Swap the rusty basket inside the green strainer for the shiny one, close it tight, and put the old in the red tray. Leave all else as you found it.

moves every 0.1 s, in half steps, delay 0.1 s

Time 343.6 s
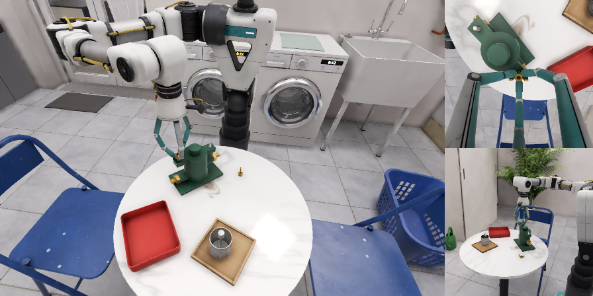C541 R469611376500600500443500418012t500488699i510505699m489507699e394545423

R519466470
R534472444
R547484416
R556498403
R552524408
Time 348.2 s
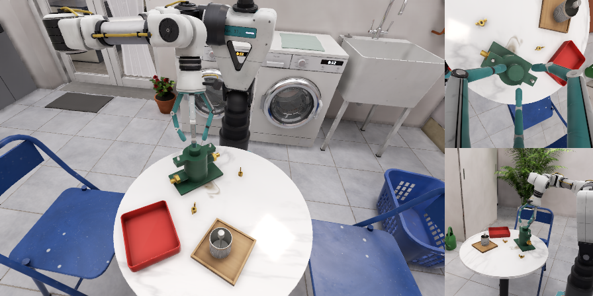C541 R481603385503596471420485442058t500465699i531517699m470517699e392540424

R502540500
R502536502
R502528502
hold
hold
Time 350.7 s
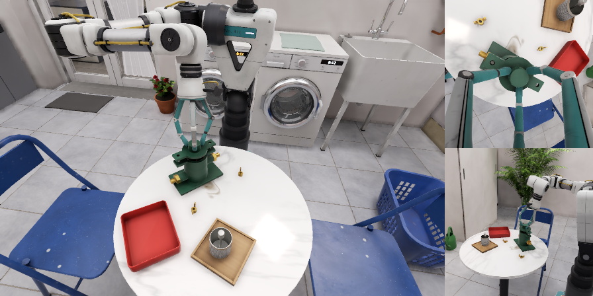C541 R481606384504596471420485442035t500476699i520512699m479513699e393542424

R595446451502486502500t500519494
R624478436502484502500i479487492e600482406
R637512428502484502500e614502405
R635546429502482500500e608522420
R618582438502482500500
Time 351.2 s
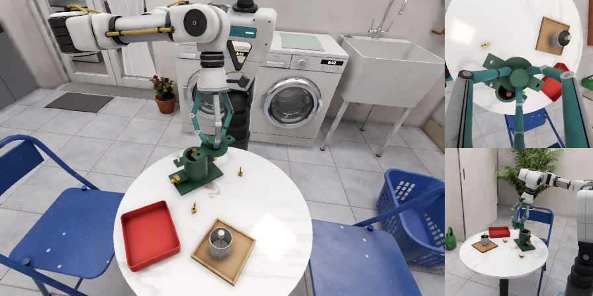C541 R500597374505596474426486434035t500477699i520511699m479513699e410537407

R595614449502482500500
R570636464502482500500
R548646477500482500500
R529636487500484500500
R514614496500486498500
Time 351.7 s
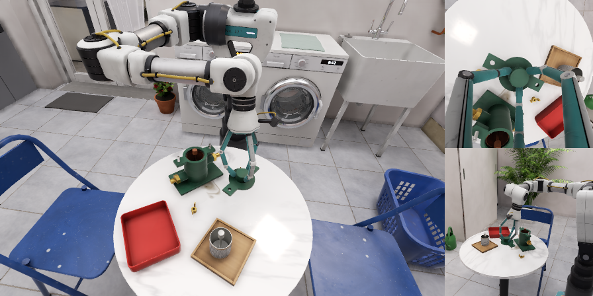C541 R519620363508597477435488425035t500477699i520511699m479513699e426549397

R506584499
R502556502i479488492m523484490
R502532502
hold
hold
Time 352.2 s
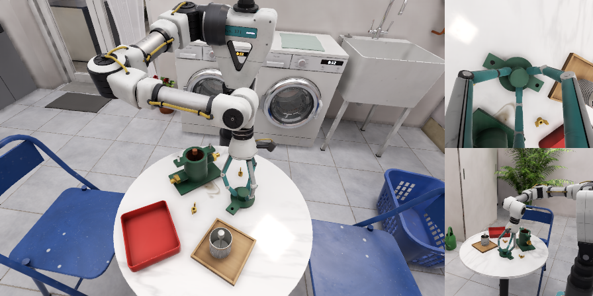C541 R521638362510597478440488421035t500477699i520512699m479513699e428559397

hold
hold
hold
R500500502t500514496i484491495m518487493
Rt500505499i495497499m506496498
Rt500499500i501500500m499500500
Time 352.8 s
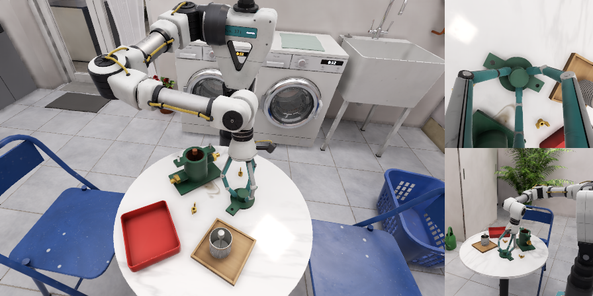C541 R521639362510597478440488421035t500476699i520512698m479513699e428560398

R502498502t500499500i501501500m499501500
R502496502t500499500i501501500m499501500
R502490502t500498500i501501500m498501500
R502478502t500494500i505503500m495502500
R502460502t500494500i506503500m495502500
R500432504498504500500i505503500
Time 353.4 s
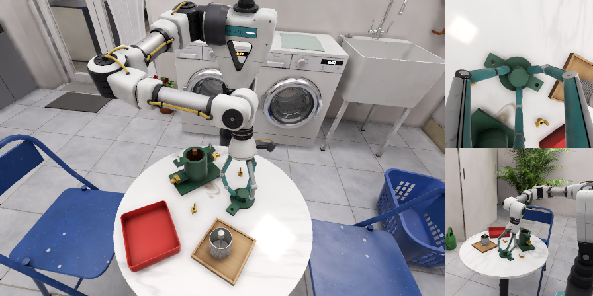C541 R521637362510597478440488421047t500470699i525514699m474515699e427559398

R495406507494508501500t500498500
R481382514490514499500
R464370524488516499500
R440374537488518497500
R417392552488520497500
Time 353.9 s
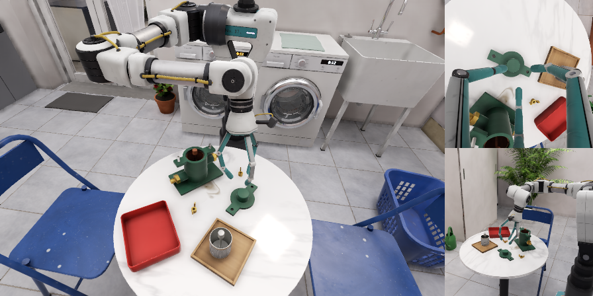C541 R517616364509595471434484427053t500467699i528517699m472516699e424549398

R395420564488520497500
R379446574488520497500
R374470577488520497500
R376492576488520497500
R396510564490516497500
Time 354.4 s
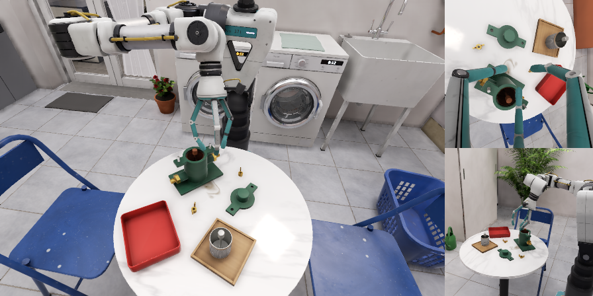C541 R494602377507592461424480439053t500467699i528517699m472516699e403540412

R425524549492512499500
R459520529
R483512512498504500500
hold
hold
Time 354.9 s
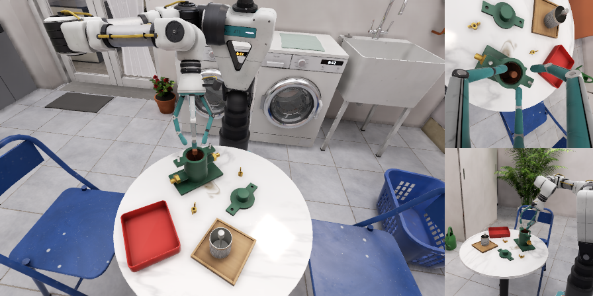C541 R481606385505590456419478445053t500467699i528517699m472516699e390543428

R504498502
hold
R502506502t500505500i496498500m504498500e495498509
R502518502t500510500i491495500m509495500
R502530502t500502500i497498500m504498500
R502538502t500508498i489493497m512493497
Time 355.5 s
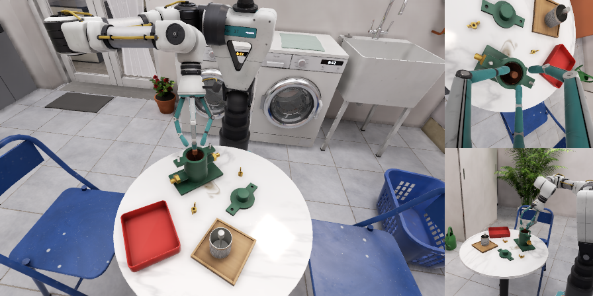C541 R481608385505590456419478445039t500474699i522513699m478513699e390543428

R502538502t500503500i498499500m502499500
R502532502i498499501m501499501
R502522502t500500501i499500501m501499501
Rt500509498i488493497m513493496
Rt500501500i499499500m502499500
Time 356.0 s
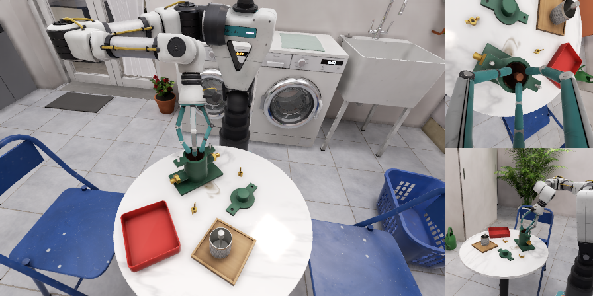C541 R481615385505590456419478445028t500478699i517510699m483510699e390547428

Rt500498501i504502501m495503501
Ri507504502
Rm496502501
Rt500502500i498499500m502499500
Rt500505500i496498500m503498500
Ri496498500m504498500
